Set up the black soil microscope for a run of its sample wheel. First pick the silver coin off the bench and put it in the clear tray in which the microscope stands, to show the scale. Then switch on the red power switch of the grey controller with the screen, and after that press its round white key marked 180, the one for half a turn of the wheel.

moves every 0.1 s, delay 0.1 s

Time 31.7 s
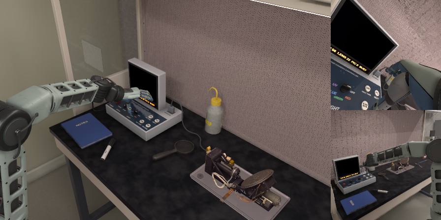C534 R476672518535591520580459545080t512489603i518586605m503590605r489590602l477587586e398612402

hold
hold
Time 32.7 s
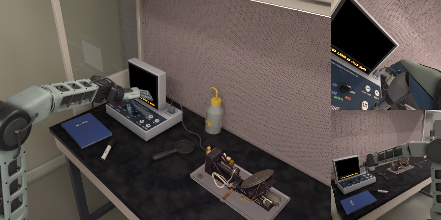C534 R476672518535591520580459545080t512489603i518586605m503590605r489590602l477587586e398612402

hold
hold
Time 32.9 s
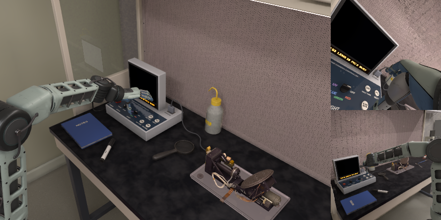C534 R476672518535591520580459545080t512489603i518586605m503590605r489590602l477587586e398612402

hold
hold
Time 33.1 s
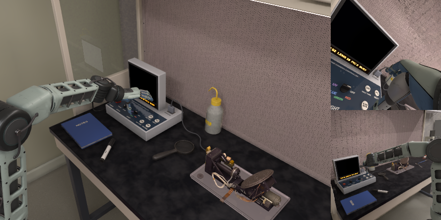C534 R476672518535591520580459545080t512489603i518586605m503590605r489590602l477587586e398612402

hold
hold
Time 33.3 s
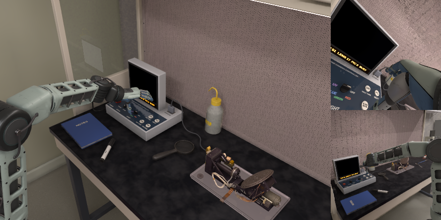C534 R476672518535591520580459545080t512489603i518586605m503590605r489590602l477587586e398612402

hold
hold
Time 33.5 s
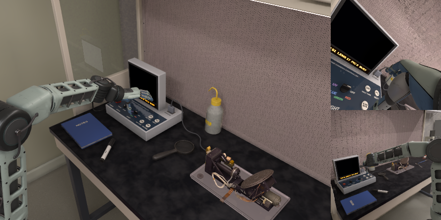C534 R476672518535591520580459545080t512489603i518586605m503590605r489590602l477587586e398612402

hold
hold
